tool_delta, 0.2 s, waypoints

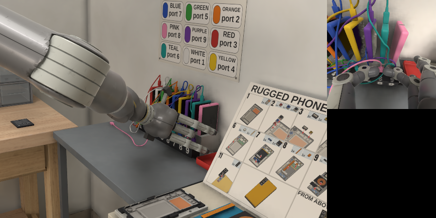R 88 405 1108, 69 47 55, 63 -2 -78, 7, tips 0 -17 159, 30 94 176, 0 13 161, -30 94 177. Base. Camera 473, 1 29 96, 100 -4 0

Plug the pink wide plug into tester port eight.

R498500502500500500493t500517489i500500500m500475483r500500500 B500500500
